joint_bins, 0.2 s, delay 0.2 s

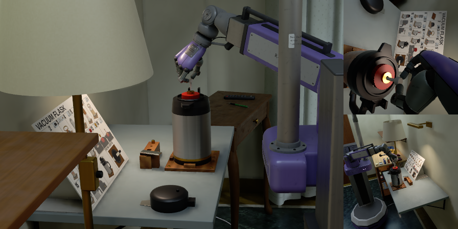R joints -42 105 55 22 -83 -103, 460 437 293, 52 12 -85, -65 70 -30, 0, tips 18 34 104, 19 61 105, 7 34 78, -8 29 70, -18 31 62. Torso joints 706. Base. Camera -1295 340 694, 96 9 -28, 8 -100 -4

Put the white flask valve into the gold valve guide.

129 127 127 130 130 127 0 128 128 128 128 128 128 128 128 128 128 128 128 128 128 128 128 128 128 128
